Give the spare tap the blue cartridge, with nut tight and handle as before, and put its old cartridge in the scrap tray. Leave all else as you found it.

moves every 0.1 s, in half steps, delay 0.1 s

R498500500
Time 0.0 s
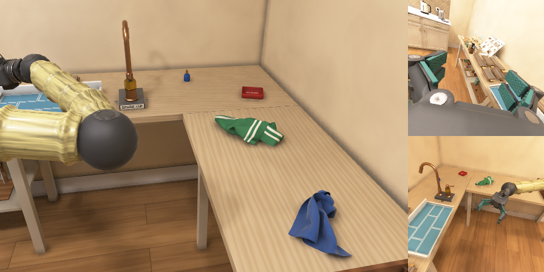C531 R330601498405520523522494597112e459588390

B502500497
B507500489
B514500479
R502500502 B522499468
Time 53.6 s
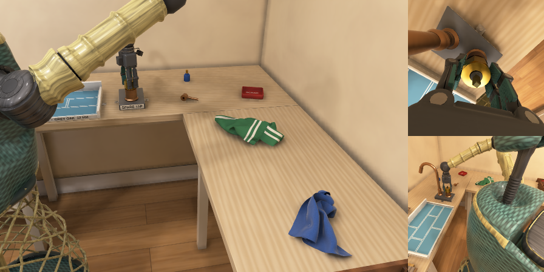C531 R418656626500600501557501418050e475545534

R500504496498500500515
hold
hold
hold
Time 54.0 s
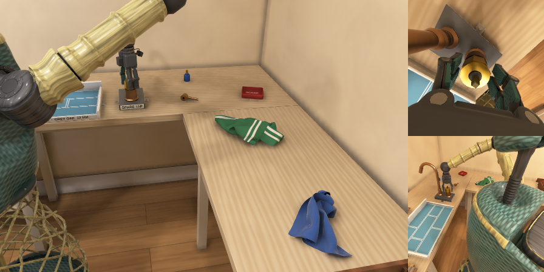C531 R418657625500600500557500417066e475545535

R498498502500510500500
R498498500500548500500e490488503
R498498500500588500500
R498498500500604500500e467464507
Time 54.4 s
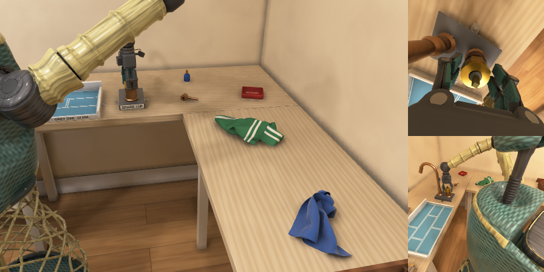C531 R418657625500600500534500406066e474544535

R500500500500608500500
R500500500500610500500e459458509
R500498500498612498500
R500498500498612498500e449456512
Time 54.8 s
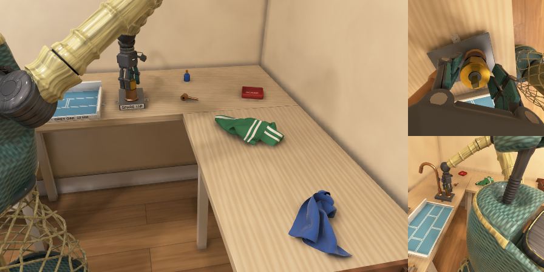C531 R418657625500600500445500417066e463532537

R498498500500612498500
R500500500500612500500
R500498500500612500500e437454513
R500498500500612498500
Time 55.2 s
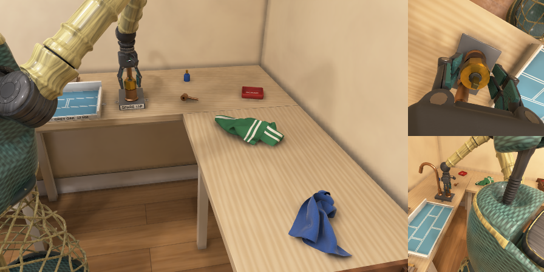C531 R418657625500600500401500486066e450522539

R500498500500614498500e424458516
R498498500500612498500
R500498500500614500500
R500500500500612500500e420470517
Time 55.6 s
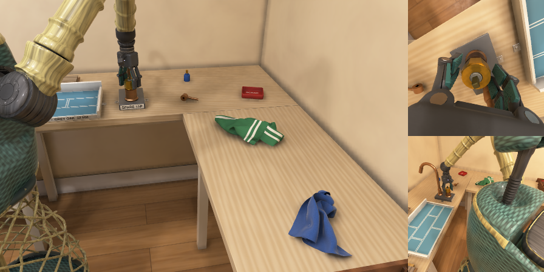C531 R418657625500600500419500558066e437515542

R500500500500610498500
R500500500500614498500e414478519
R498498500500614498500
R498498500500612500500
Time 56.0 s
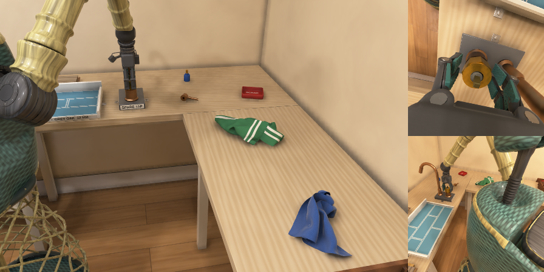C531 R418657625500600500501500600066e414509547

R500498500500612500500
R500498500500612500500e416498517
R498500500500608498460
R500500500500570498460
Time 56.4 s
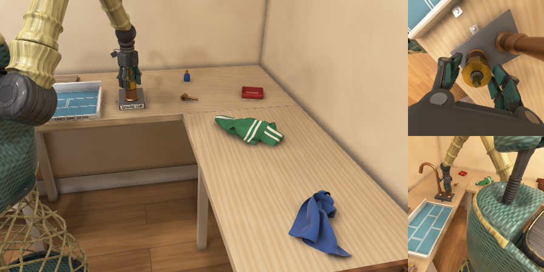C531 R418657625500600500575500566061e395508551

R500500500500526500460
R498500498500502500490
R500500498500492500490
R498500498500456500490e545498492
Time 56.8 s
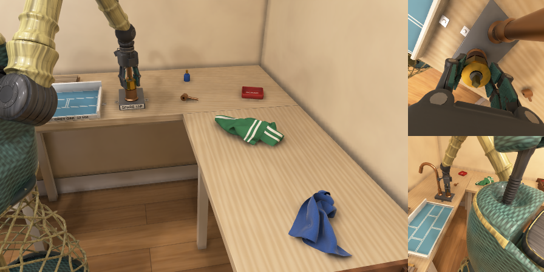C531 R418657625500600500582500558050e392508551

R498500498500412500500
R498500498500390502500
R498500498498384502500
R498500498498382502500e602510478
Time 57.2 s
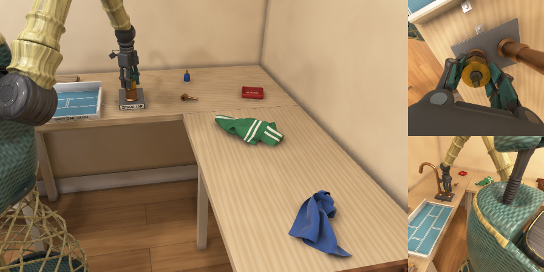C531 R418657626501600500533499595050e404507549

R498500498498384502500
R498500498498384502500
R498500498496386502500e600528480
R498500498496384502500
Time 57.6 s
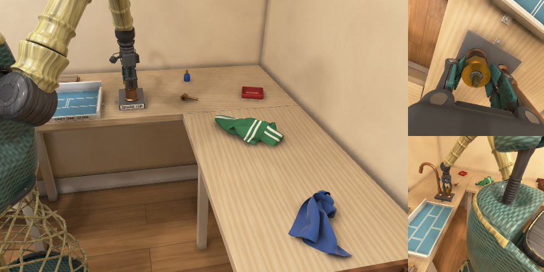C531 R418657626501600501441500581050e428511544

R498500498496382502500
R498500496498386502500
R498500496498386502500e588546483
R498500496498384502500
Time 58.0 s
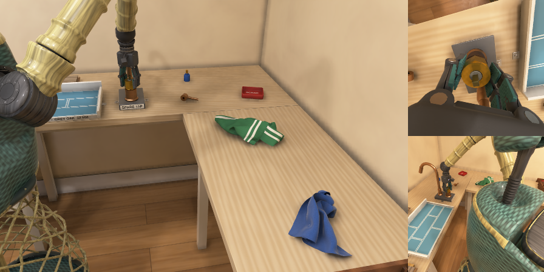C531 R418656626500600500402500518050e441517541

R498500496498384502500e580554485
R498500496498384502500
R498500498498384502500e569556488
R498500498498384502500
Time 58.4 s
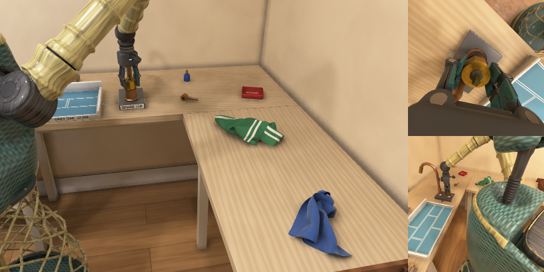C531 R418656626501600500422501438050e457527538

R500500498498384502500e557554491
R500500498498386502500
R500500498498390502500e545552492
R500500498498390502500
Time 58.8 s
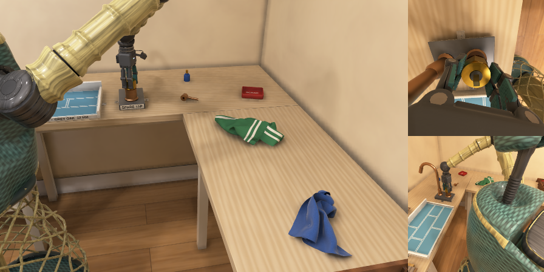C531 R418656626501600501495501400050e469537536

R500500498498392502500e537548495
R500500500498424500500
R500500500498468500500
R500500500498492500500
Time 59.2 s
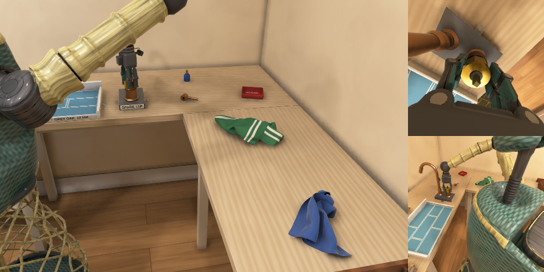C531 R418656626500600501556501417050e476545534

hold
R500500500498500500515
hold
hold
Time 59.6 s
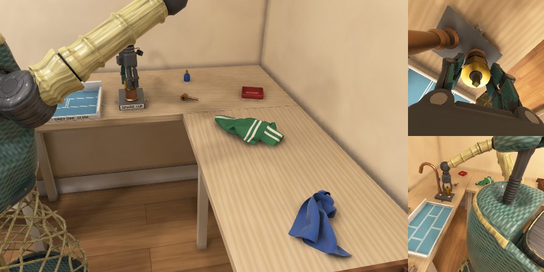C531 R418656626500600500557500418066e476546534

R498500500
hold
R500500500500532500500
R500500500500576500500e482476502
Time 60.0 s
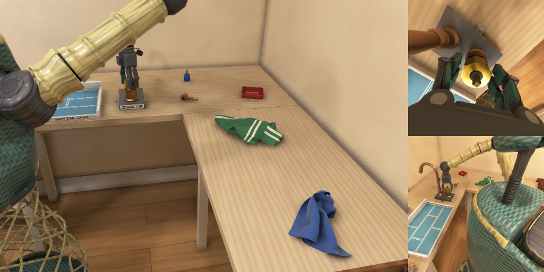C531 R418656626500600500548500413066e475545535

R498498500500600498500
R498498500500608498500e465460507
R498498500500610500500
R500500498500610500500e459458507
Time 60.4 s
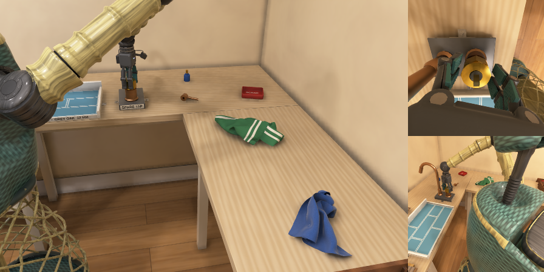C531 R418656626500600500472500404066e468537536

R500498500500612498500
R498498500500614498500e449454512
R498498500500612500500
R500500500500612500500
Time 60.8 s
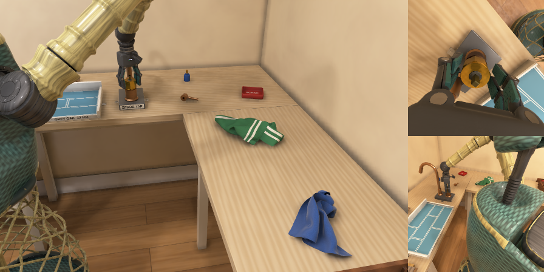C531 R418656626500600500409500458066e457526538

R500500500500612500500
R498498500500614498500e429456514
R500498500500614498500
R500500498500612500500
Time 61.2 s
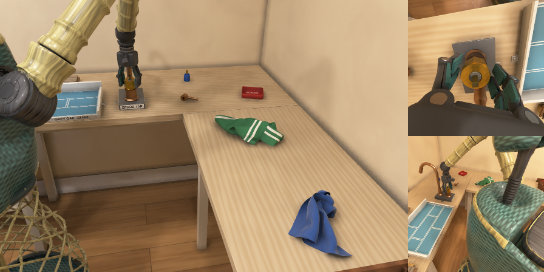C531 R418657626500600500405500531066e445519540

R500498500500612500500
R498498500500612500500e416472517
R498498500500614500500
R500500500500612498500e414480519
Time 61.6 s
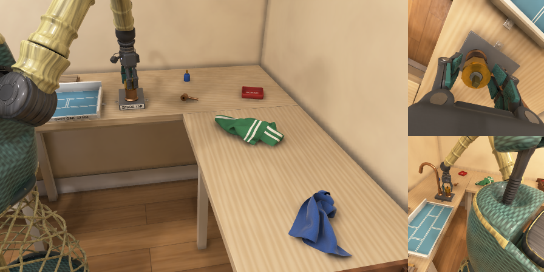C531 R418657625500600500472500596066e422510545

R500500500500612498500
R500500498500612500500
R500498500500612500500
R500498500500612500500e414500519
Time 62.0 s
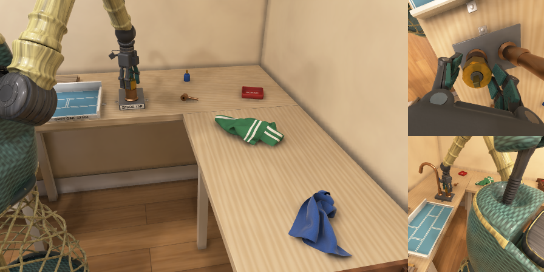C531 R418657625500600500544500590066e408508548

R500500500500588500460
R500500500500540500460
R500500500500510500460
R500500500500500500460
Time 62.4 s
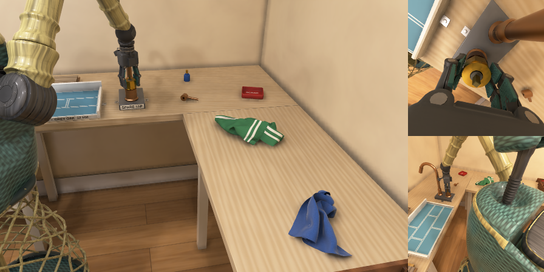C531 R418657625500600500583500556050e395508551

R498500498500498500490
R498500498500498500490
R498500498500472500490
R498500498500428500500e557498489
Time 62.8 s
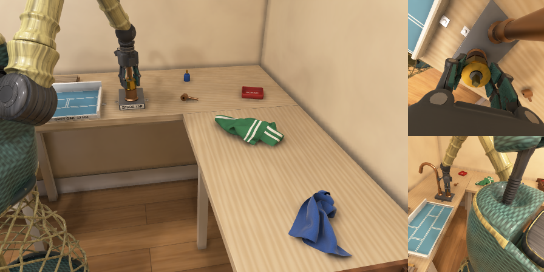C531 R418657625500600500578500563050e396508551

R498500498500396500500
R498500498500386500500e590504479
R498500498500384500500
R498498498498386502500
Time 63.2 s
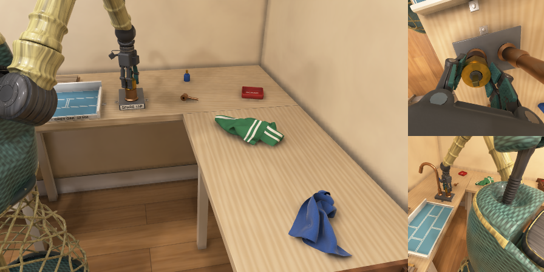C531 R418656626501600500519500598050e409508548

R498498498498384502500e598520480
R498498498498384502500
R498498498498386502500e596530480
R498498498498386502500
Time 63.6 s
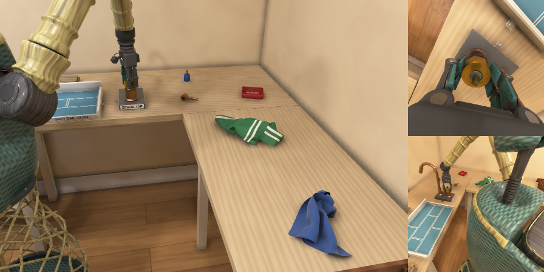C531 R418656626501600501431500572050e432513543

R498498496498384502500e592542482
R498496496498384502500
R498496496498386502500e584550483
R498496496498384500500
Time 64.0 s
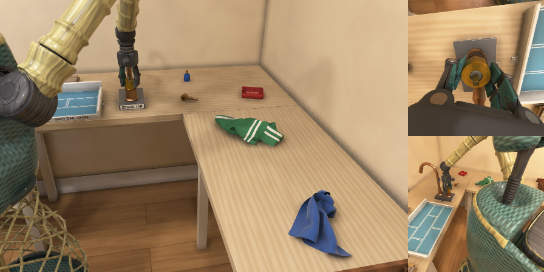C531 R418656626500600501400500495050e450521539

R498496496498384500500e575554486
R498496498498386500500
R498494498498384500500
R498494498498384500500e555552489
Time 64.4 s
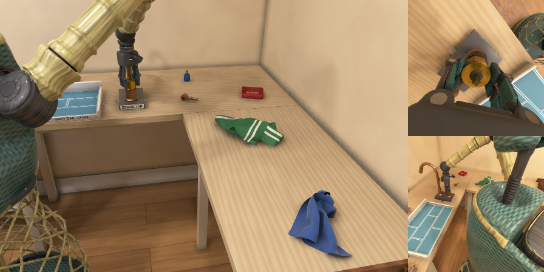C531 R418656626500600501431501428050e461529537

R500494498498386502500
R500494498498390502500
R500494498498390502500e539544493
R500492500498392500500
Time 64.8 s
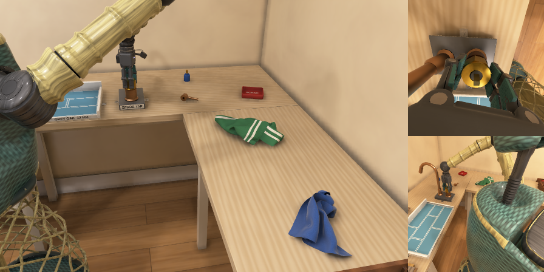C531 R418656626500600501518501402050e473542535

R500492500498408500500e529536494
R500492500498450500500
hold
hold
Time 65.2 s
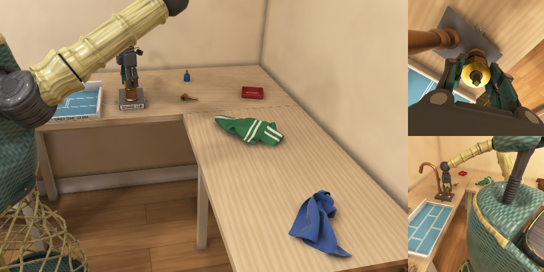C531 R418656626500600501557500418050e476547534

R500492500498500500516
hold
hold
R498502500
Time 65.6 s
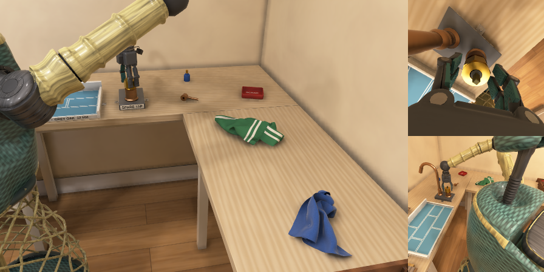C531 R418654626500600500557500418067e477546534

R498502500500504500500
R500502500500538500500
R500500500500580500500e478472504
R498498500500602498500
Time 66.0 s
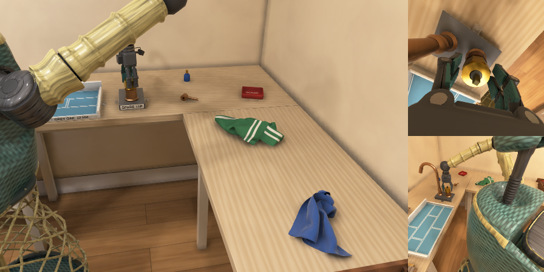C531 R418655626500600500539500408067e475545534

R498500500500606498500e467460507
R498500498500608500500
R500502498500608500500e461460507
R500500500500610498500
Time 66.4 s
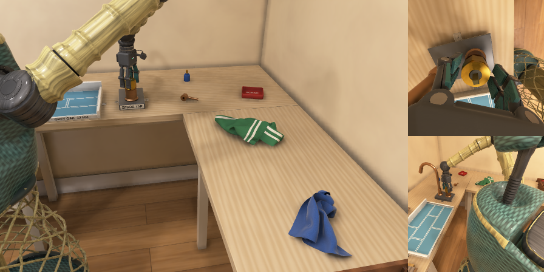C531 R418655626500600500452500412067e466534536

R500498500500610498500e449454510
R498498500500612500500
R500500500500612500500
R500500500500612500500e435456513
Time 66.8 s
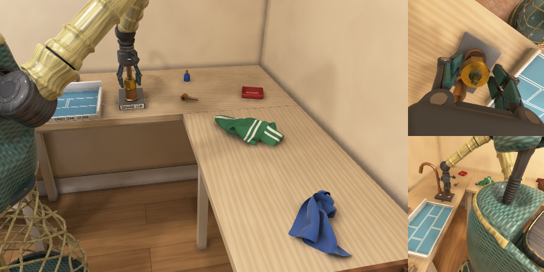C531 R418656625500600500405500468067e457526537

R498498500500614498500
R500500500500614498500e426458516
R500500500500612500500
R500500500500612500500
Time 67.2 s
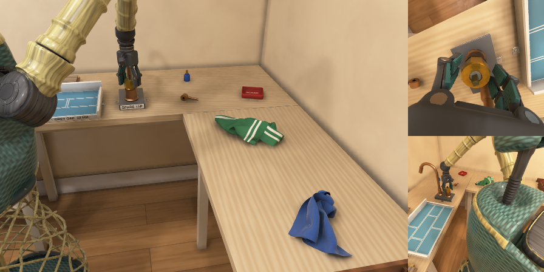C531 R418656626500600500420500559067e438515541

R500500498500614500500
R498498500500612500500e416476517
R498500500500610498500
R500500500500612498500e414484519
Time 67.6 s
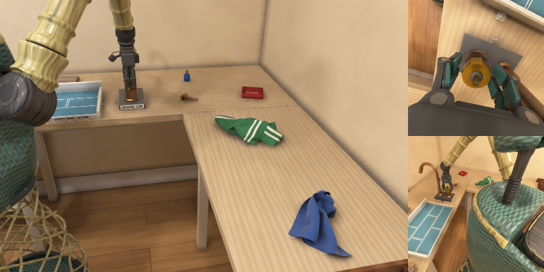C531 R418656625500600500492500600067e418509545

R500500500500612500500
R500500498500612500500
R500502498500614500500
R498500500500586500460
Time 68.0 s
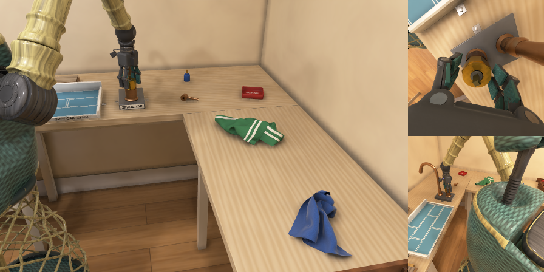C531 R418656625500600500571500571067e400507550

R500500502500540500460e471502508
R502500500500510500460
R500500496500500500460
R500500496498498500490
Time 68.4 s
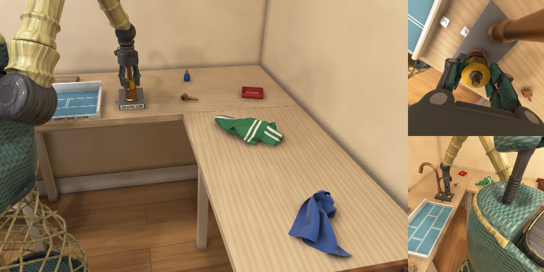C531 R418656626500600500583500556050e395507551

R500500498498498500490
R500500498500472500490
R500500498500426500500e559498487
R500500496500396500500
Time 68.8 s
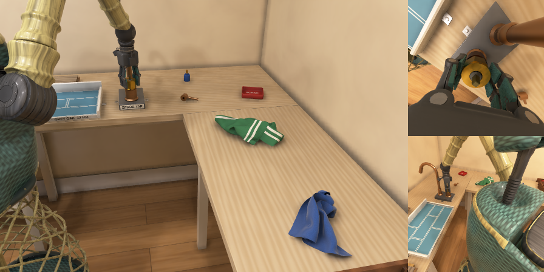C531 R418656626500600500574500568050e397507550

R500500496500386500500e592506480
R500500498498384500500
R500498498498384502500
R498498498498384502500e598520478
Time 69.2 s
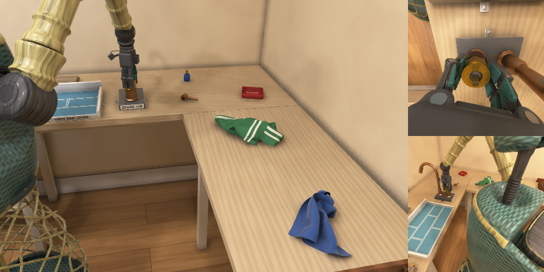C531 R418656626501600500487500599050e419509545

R498498498498386502500
R498498498498386502500
R498498498498384502500e596538480
R498498498498386502500
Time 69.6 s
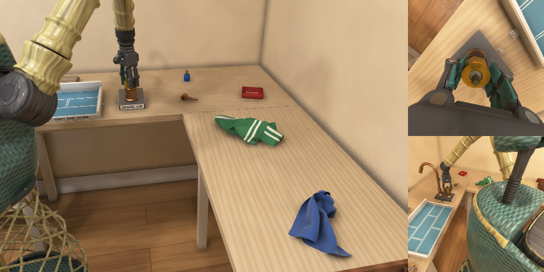C531 R418656626500600501417500555050e438515541

R498496498498386502500e588548483
R498496498498384500500
R498496498498384500500e577552486
R498496498498386500500
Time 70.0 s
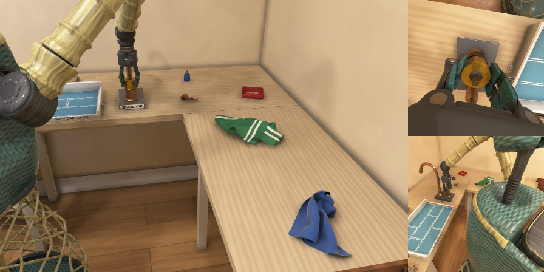C531 R418656626500600501401500483050e451522539

R498496498498386502500
R498494498498388502500e557552489
R498494498498390502500
R498494498498392502500e547550492
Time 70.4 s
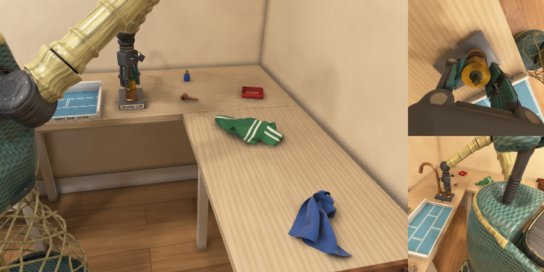C531 R418656626500600501456501410050e467535536

R498494500498392502500
R498494500498392502500e539546493
R498492500498392502500
R498492500498404502500e526536496
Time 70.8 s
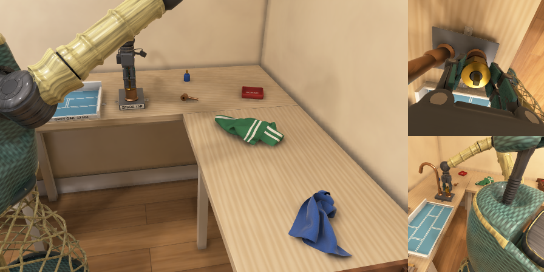C531 R418655626500600501536501407050e475544534

R498492500498446500500e516522499
Re504508500
hold
R498492500498500500500
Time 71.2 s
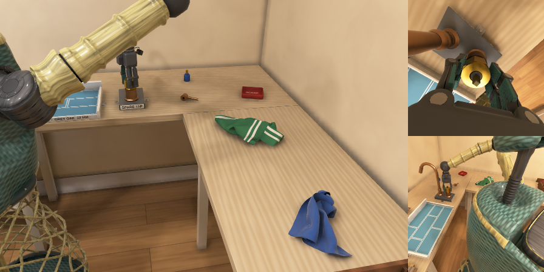C531 R418655626500600501557501418050e477547534

hold
hold
R498492500498500500516
hold
R498496498
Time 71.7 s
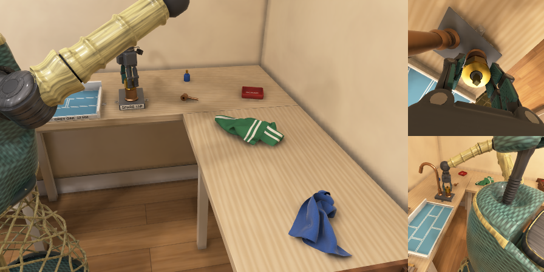C531 R418654626500600500557500418067e477547534

hold
R500502500500514500500
R500500500500554500500
R498500498500590500500e475468506
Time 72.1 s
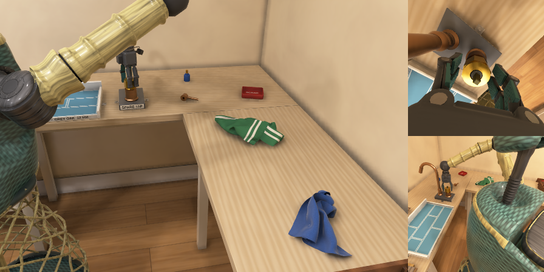C531 R418655626500600500542500409067e475545534

R498500500500606498500
R500500500500608498500e465460507
R500500500500608500500
R500500498500608500500e461460507
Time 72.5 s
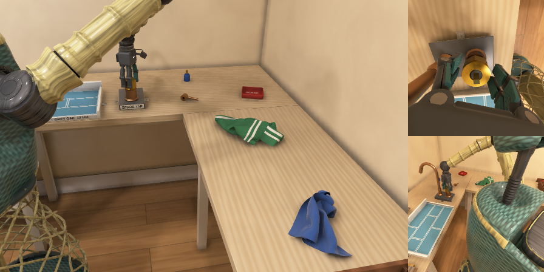C531 R418655626500600500473500404067e470538535

R500498500500610500500
R498500500500612500500e449454512
R498500500498614498500
R500500500498614498500e437454515
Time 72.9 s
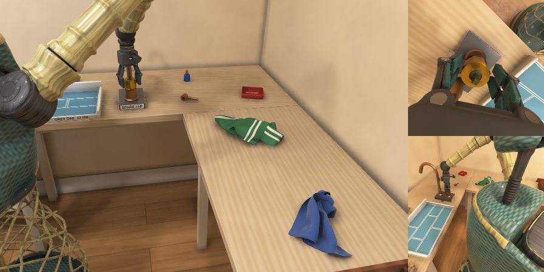C531 R418655626500600500410500456067e460529537

R500500500500612498500
R500500498502612500500
R500498500500614500500e427458514
R498498500500612498500
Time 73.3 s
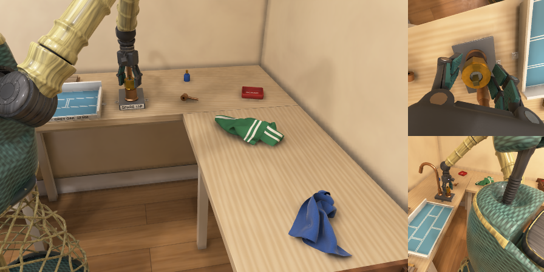C531 R418656625500600500408500539067e445518540

R498500500500612498500e418466517
R498500500500612500500
R500500498500612500500
R502500500500614498500e412478519
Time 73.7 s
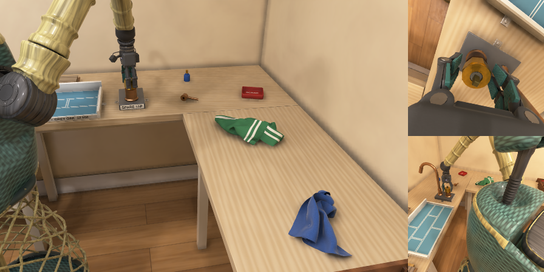C531 R418656625500600500469500595067e428511543

R498500500500612498500
R498500500500610500500
R500500500500614500500
R500500500500608500460e418498519
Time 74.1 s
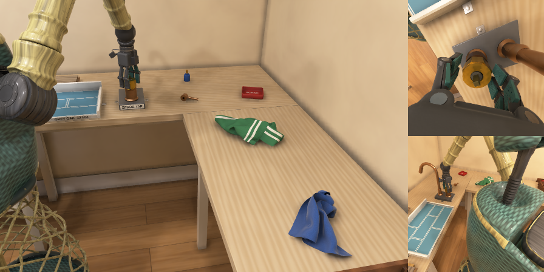C531 R418656625500600500561500579067e403507549

R500500500500570500460
R500500500500524500460
R500500496500502500460
R500500496500494500490
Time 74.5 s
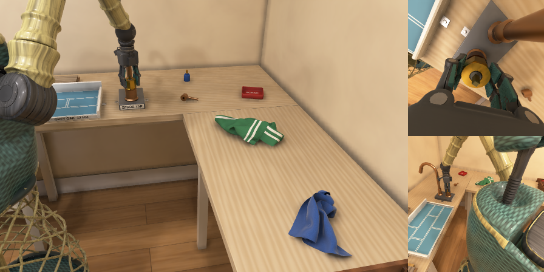C531 R418656626500600500583500556050e397507550

R500500496500456500490
R500500498500410500490e570502484
R500500498500388500500
R500500498500384500500e596508478
